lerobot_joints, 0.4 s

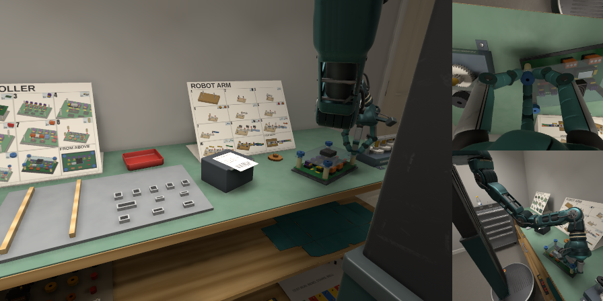R joints 55 39 69 -35 -88 -121, 338 -472 72, 0 0 -100, 48 88 0, 20, tips 0 -19 152, 16 9 152, -15 9 152. Torso joints 715. Base. Camera -170 290 365, 83 -43 -36, -45 -89 3
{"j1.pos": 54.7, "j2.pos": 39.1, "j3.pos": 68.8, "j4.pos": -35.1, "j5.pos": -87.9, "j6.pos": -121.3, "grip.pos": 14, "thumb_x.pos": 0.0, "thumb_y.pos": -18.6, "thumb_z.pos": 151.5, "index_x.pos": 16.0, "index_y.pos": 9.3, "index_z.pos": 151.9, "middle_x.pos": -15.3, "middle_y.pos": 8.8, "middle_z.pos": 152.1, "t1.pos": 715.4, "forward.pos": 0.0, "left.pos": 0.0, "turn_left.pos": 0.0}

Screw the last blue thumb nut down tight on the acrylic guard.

{"j1.pos": 54.2, "j2.pos": 53.2, "j3.pos": 40.2, "j4.pos": -39.0, "j5.pos": -105.4, "j6.pos": -76.7, "grip.pos": 4, "thumb_x.pos": 0.0, "thumb_y.pos": -9.6, "thumb_z.pos": 147.3, "index_x.pos": 3.2, "index_y.pos": 2.4, "index_z.pos": 145.8, "middle_x.pos": -1.4, "middle_y.pos": 0.5, "middle_z.pos": 144.1, "t1.pos": 715.4, "forward.pos": 0.0, "left.pos": 0.0, "turn_left.pos": 0.0}
